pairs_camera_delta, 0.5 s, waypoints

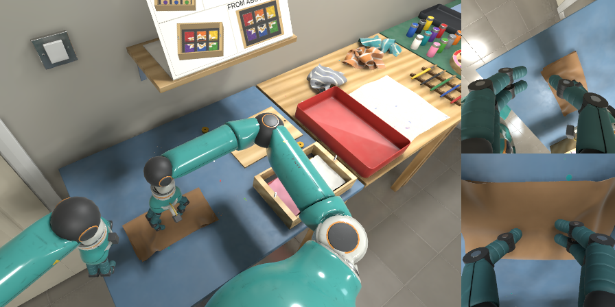R -179 189 908, -5 63 78, -81 43 -40, 46, tips 0 -32 146, 12 31 146, -12 31 147. L -277 224 695, -13 51 85, -6 -86 50, 30, tips 0 24 145, 12 -23 147, -12 -23 147. Base. Camera 862, 3 -63 -78

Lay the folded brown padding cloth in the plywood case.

R: position x=-1 y=+7 z=+9 rotation rx=+0.0 ry=-0.1 rz=+0.0 grip=+1 thumb thumb_x=+0 thumb_y=+0 thumb_z=+0 index index_x=+0 index_y=+0 index_z=+0 middle middle_x=+0 middle_y=+0 middle_z=+0 | L: grip=+1 thumb thumb_x=+0 thumb_y=+1 thumb_z=+0 index index_x=+0 index_y=+0 index_z=+0 middle middle_x=+0 middle_y=+0 middle_z=+0 | base forward=+0 left=+0 turn_left=+0.0
